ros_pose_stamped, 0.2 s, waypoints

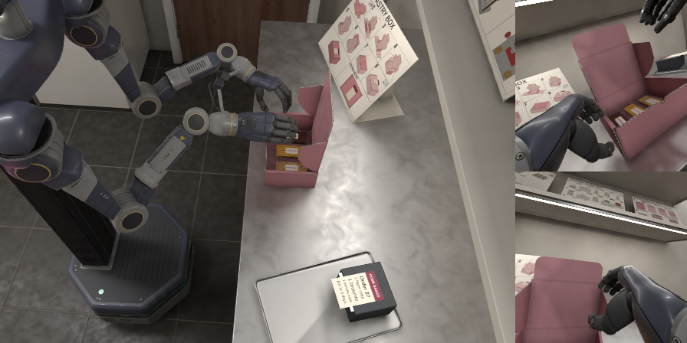R 605 25 241, 69 34 -64, 72 -37 59, 50, tips 15 14 124, 20 79 125, 4 79 125, -12 80 122, -28 82 110. L 591 235 75, 37 -43 -82, -86 18 -48, 50, tips 15 -15 124, 21 -79 125, 4 -80 125, -12 -80 121, -28 -82 109. Base. Camera 540 -717 1130, 0 56 -83, 100 3 2
right_pose: {position: {x: 0.6048, y: 0.0255, z: 0.2414}, orientation: {x: 0.714, y: 0.555, z: 0.418, w: 0.089}}
right_gripper: {position: 0.0500}
right_thumb: {thumb_x: 0.0151, thumb_y: 0.0141, thumb_z: 0.1241}
right_index: {index_x: 0.0204, index_y: 0.0794, index_z: 0.1251}
right_middle: {middle_x: 0.0041, middle_y: 0.0790, middle_z: 0.1250}
right_ring: {ring_x: -0.0121, ring_y: 0.0797, ring_z: 0.1220}
right_little: {little_x: -0.0278, little_y: 0.0821, little_z: 0.1096}
left_pose: {position: {x: 0.5914, y: 0.2345, z: 0.0748}, orientation: {x: -0.567, y: 0.768, z: -0.296, w: 0.019}}
left_gripper: {position: 0.0498}
left_thumb: {thumb_x: 0.0153, thumb_y: -0.0147, thumb_z: 0.1244}
left_index: {index_x: 0.0208, index_y: -0.0793, index_z: 0.1253}
left_middle: {middle_x: 0.0038, middle_y: -0.0797, middle_z: 0.1253}
left_ring: {ring_x: -0.0124, ring_y: -0.0799, ring_z: 0.1213}
left_little: {little_x: -0.0277, little_y: -0.0819, little_z: 0.1091}
base: {forward: 0.0000, left: 0.0000, turn_left: 0.000}

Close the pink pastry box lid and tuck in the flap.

right_pose: {position: {x: 0.6097, y: 0.0427, z: 0.2664}, orientation: {x: 0.667, y: 0.623, z: 0.369, w: 0.177}}
right_gripper: {position: 0.0506}
right_thumb: {thumb_x: 0.0152, thumb_y: 0.0140, thumb_z: 0.1241}
right_index: {index_x: 0.0209, index_y: 0.0796, index_z: 0.1252}
right_middle: {middle_x: 0.0033, middle_y: 0.0794, middle_z: 0.1250}
right_ring: {ring_x: -0.0120, ring_y: 0.0796, ring_z: 0.1220}
right_little: {little_x: -0.0278, little_y: 0.0821, little_z: 0.1091}
left_pose: {position: {x: 0.5887, y: 0.2342, z: 0.0590}, orientation: {x: -0.573, y: 0.771, z: -0.278, w: 0.006}}
left_gripper: {position: 0.0350}
left_thumb: {thumb_x: 0.0152, thumb_y: -0.0148, thumb_z: 0.1244}
left_index: {index_x: 0.0193, index_y: -0.0588, index_z: 0.1215}
left_middle: {middle_x: 0.0038, middle_y: -0.0790, middle_z: 0.1255}
left_little: {little_x: -0.0274, little_y: -0.0812, little_z: 0.1091}
